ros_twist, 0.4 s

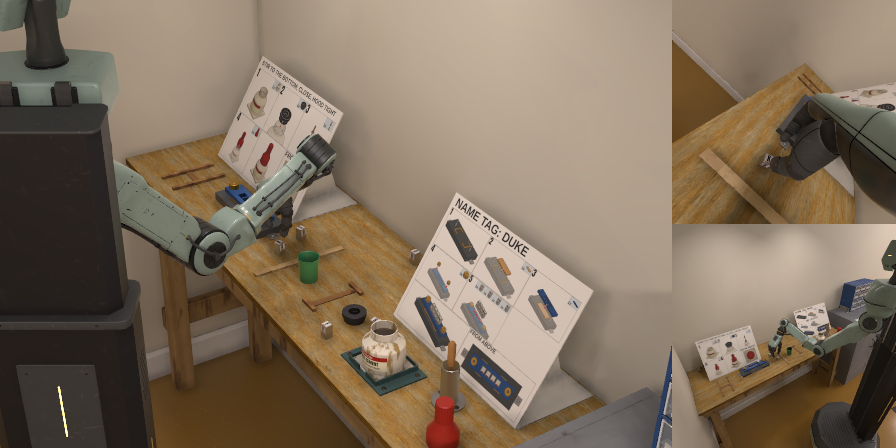R 583 -319 72, 1 0 -100, 75 67 1, 17, tips 20 31 149, 21 82 150, 8 52 89, -13 49 80. Base. Camera -1559 -460 1366, 86 0 -52, 0 -100 0

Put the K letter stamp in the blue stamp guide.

twist: {linear: {x: -0.014, y: -0.008, z: -0.011}, angular: {x: 0.00, y: 0.00, z: 0.24}}
gripper: {position: 0.017}
thumb: {thumb_x: 0.000, thumb_y: 0.000, thumb_z: 0.000}
index: {index_x: 0.000, index_y: 0.000, index_z: 0.000}
middle: {middle_x: 0.000, middle_y: 0.000, middle_z: 0.000}
ring: {ring_x: 0.000, ring_y: 0.000, ring_z: 0.000}
cmd_vel: {linear: {x: 0.000, y: 0.000}, angular: {z: 0.000}}
